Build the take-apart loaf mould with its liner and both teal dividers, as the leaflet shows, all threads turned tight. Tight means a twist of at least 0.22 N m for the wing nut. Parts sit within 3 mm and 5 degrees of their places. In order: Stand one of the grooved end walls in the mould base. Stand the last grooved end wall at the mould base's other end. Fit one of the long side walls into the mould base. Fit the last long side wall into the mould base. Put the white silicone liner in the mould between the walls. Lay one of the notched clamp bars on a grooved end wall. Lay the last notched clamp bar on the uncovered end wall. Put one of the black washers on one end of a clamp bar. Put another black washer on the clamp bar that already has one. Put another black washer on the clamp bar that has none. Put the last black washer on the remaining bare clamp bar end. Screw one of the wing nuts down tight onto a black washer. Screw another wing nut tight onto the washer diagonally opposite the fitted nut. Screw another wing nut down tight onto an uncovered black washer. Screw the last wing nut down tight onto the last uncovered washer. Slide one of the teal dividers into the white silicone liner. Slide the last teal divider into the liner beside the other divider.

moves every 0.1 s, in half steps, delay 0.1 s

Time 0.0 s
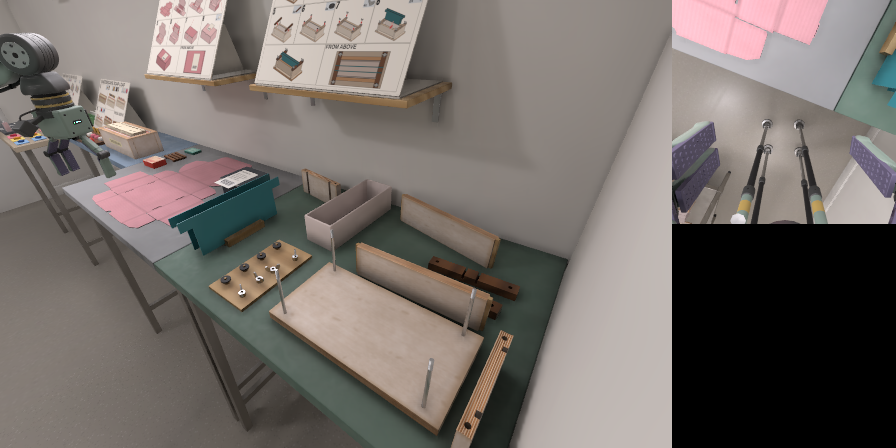C533 R355567417500600500595500468120e271533399

hold
B500499499
B500496497
B501491495
B501486493
B502482490
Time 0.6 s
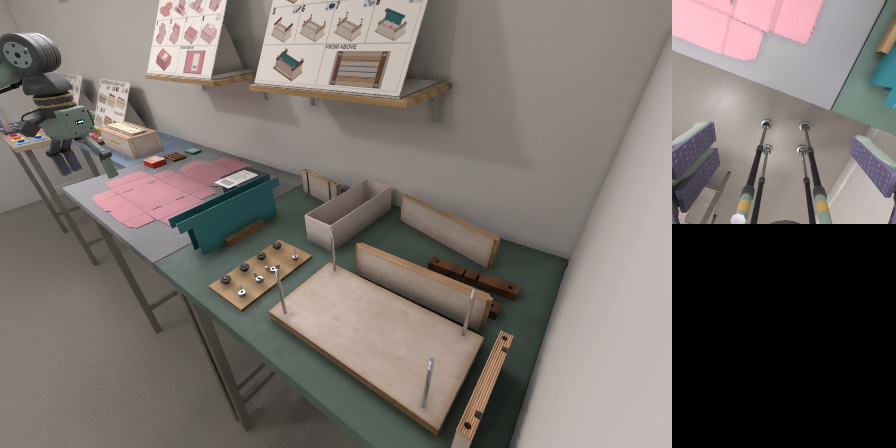C533 R357567417500600500595500468120e274533399

B502478487
B502474485
B502471484
B502468482
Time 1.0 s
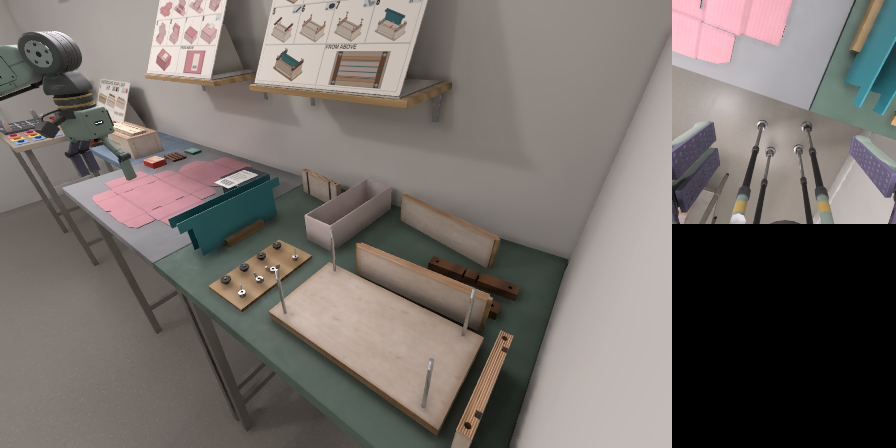C533 R372567412500600500593500464120e287533398

B502465480
B503462478
B503460478
B503459477
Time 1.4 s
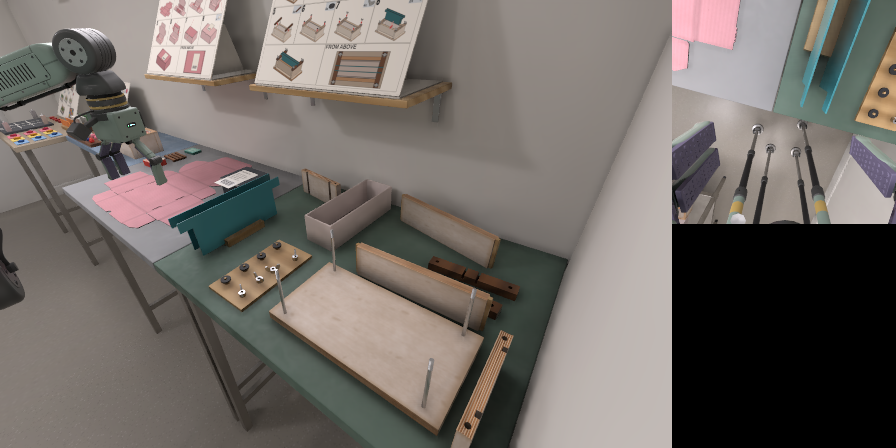C533 R395567404500600500591500458120e309533395

B503458476
B503457475
B502458476
B502457476
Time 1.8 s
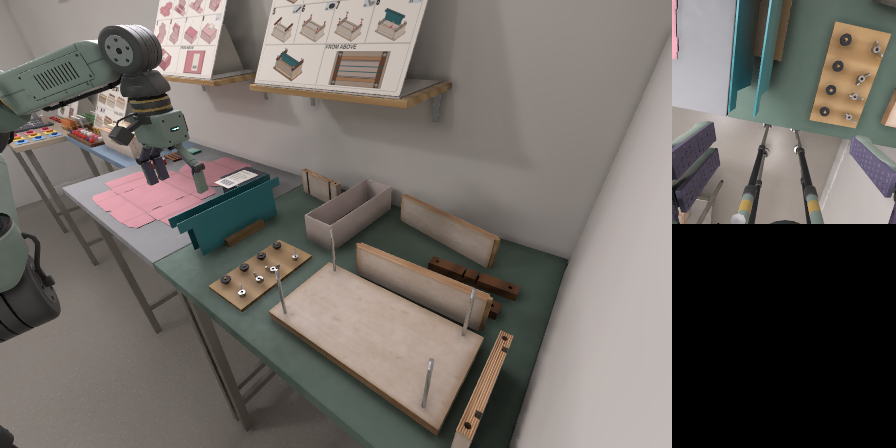C533 R421567393500600500588500452120e334533390

B503458477
B503459477
B503462478
B503464479
